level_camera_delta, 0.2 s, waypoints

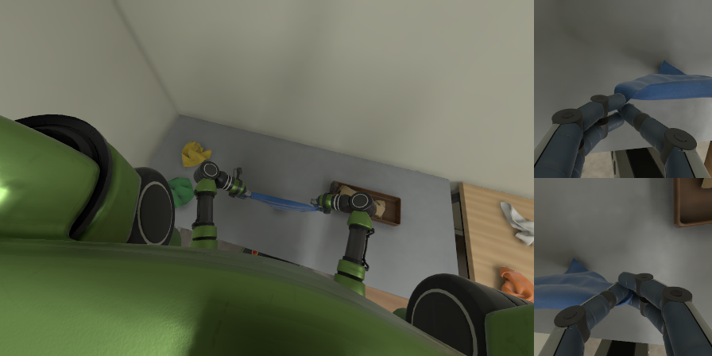R 223 846 247, -16 97 17, 93 21 -30, 0, tips 0 -3 146, 12 4 146, -12 7 148. L -102 844 296, 23 97 5, 93 -21 -30, 0, tips 0 6 146, 12 -6 147, -12 -5 147. Base. Head 18 66. Camera 1823, 0 91 41, 100 0 0

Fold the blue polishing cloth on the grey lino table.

R513449471496500501500t500509495i500494497m500490496 L518450508504499498500t500490496i500507497m500508497 B500500500
